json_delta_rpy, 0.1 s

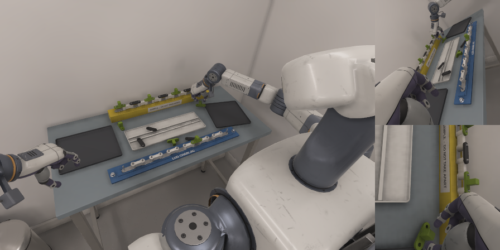R 735 -246 58, 15 -41 -90, 66 72 -22, 14, tips 15 27 124, 15 67 126, 7 43 74, -10 40 66, -21 39 60. L 420 410 201, 13 -22 -97, -49 84 -26, 34, tips 15 -13 124, 15 -80 125, 7 -43 74, -10 -40 66, -22 -39 60. Base. Camera -21 321 712, 62 -41 -67, -49 -87 8

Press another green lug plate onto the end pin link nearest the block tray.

{"right": {"position": {"x": 2.3, "y": -0.9, "z": -5.4}}, "left": {"grip": 0.36}}
